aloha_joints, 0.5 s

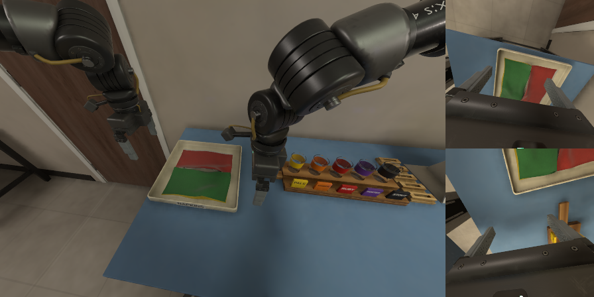R joints 131 15 -103 129 -63 29 -54, 365 -91 1011, 0 0 -100, 99 -14 0, 110. L joints 133 31 -120 108 -74 32 64, 494 254 1032, 0 0 -100, 99 -14 0, 110. Torso joints 642. Base. Head 0 43. Camera 133 0 1344, 73 0 -68, 0 -100 0
[2.313, 0.547, -2.086, 1.890, -1.291, 0.557, 1.114, 1.00, 2.283, 0.255, -1.792, 2.260, -1.092, 0.510, -0.946, 1.00, 0.642, 0.000, 0.000, 0.000, 0.001, 0.750]

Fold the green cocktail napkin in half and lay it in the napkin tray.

done
